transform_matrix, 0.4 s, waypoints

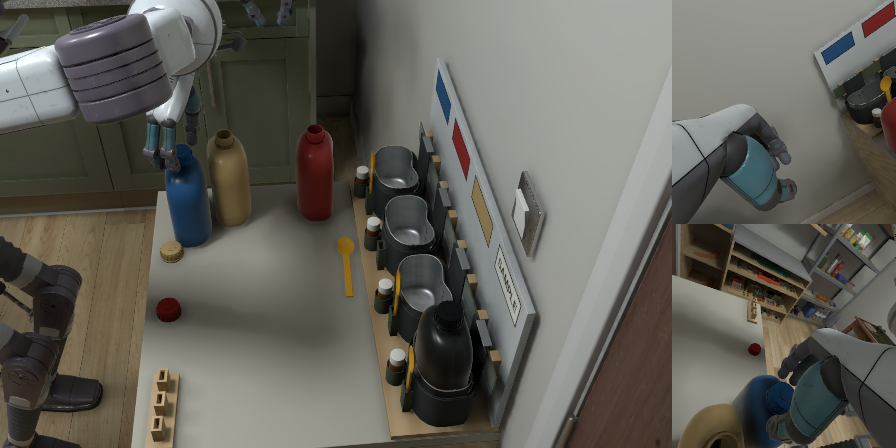R 493 22 209, -1 2 -100, -37 -93 -1, 58, tips 21 19 153, 34 97 155, 9 97 154. L 629 387 284, 15 2 -99, -98 -11 -15, 23, tips 21 -36 153, 29 -80 155, 5 -80 155. Base. Camera 816 -1060 1102, -2 71 -70, 100 4 1
right matrix: 0.928 -0.373 -0.009 0.493 -0.373 -0.928 0.016 0.022 -0.015 -0.011 -1.000 0.209; gripper: 0.058; thumb: 0.021 0.019 0.153; index: 0.034 0.097 0.155; middle: 0.009 0.097 0.154
left matrix: 0.108 -0.983 0.149 0.629 -0.994 -0.106 0.022 0.387 -0.006 -0.150 -0.989 0.284; gripper: 0.023; thumb: 0.021 -0.036 0.153; index: 0.029 -0.080 0.155; middle: 0.005 -0.080 0.155
base: 0.000 0.000 0.000

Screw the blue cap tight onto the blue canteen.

right matrix: 0.907 0.420 -0.003 0.491 0.420 -0.907 0.012 0.022 0.002 -0.012 -1.000 0.209; thumb: 0.021 0.018 0.153; middle: 0.009 0.097 0.155
left matrix: 0.108 -0.983 0.149 0.629 -0.994 -0.106 0.022 0.387 -0.006 -0.151 -0.989 0.284; index: 0.029 -0.081 0.155
